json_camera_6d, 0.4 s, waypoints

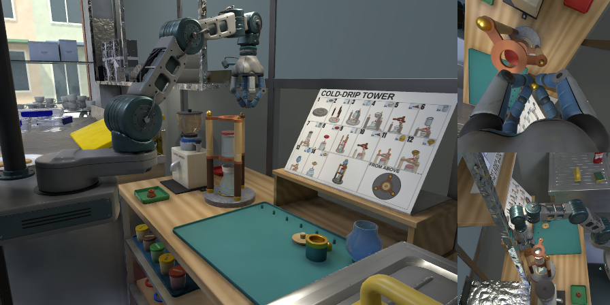R 67 -175 1129, 0 97 23, 98 -5 18, 15, tips 0 -16 157, 17 0 157, 0 18 157, -17 0 157. Base. Camera 1192, 0 -97 -23
{"arm": {"position": [0.067, -0.175, 1.129], "rotation": [-0.189, -0.220, 0.957, 0.982, -0.047, 0.183], "gripper": 0.015, "thumb": [0.000, -0.016, 0.157], "index": [0.017, 0.000, 0.157], "middle": [0.000, 0.018, 0.157], "ring": [-0.017, 0.000, 0.157]}, "base": [0.000, 0.000, 0.000]}

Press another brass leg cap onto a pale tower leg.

{"arm": {"position": [0.045, -0.180, 1.163], "rotation": [-0.132, -0.222, 0.966, 0.991, -0.033, 0.127], "gripper": 0.000, "thumb": [0.000, -0.009, 0.153], "index": [0.007, 0.002, 0.152], "middle": [-0.001, 0.008, 0.152], "ring": [-0.008, 0.002, 0.153]}, "base": [0.000, 0.000, 0.000]}
